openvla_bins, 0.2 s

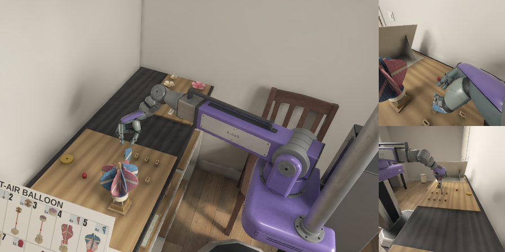R -246 61 1190, -13 98 14, -99 -13 -2, 21, tips 15 30 122, 24 65 123, 6 66 123, -8 31 78, -18 33 70. Base. Camera 1026, 13 -77 -63

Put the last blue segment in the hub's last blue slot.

134 123 155 121 149 148 57 128 128 128 128 128 128 128 128 128 128 128 128 128 128 128 128 128 128
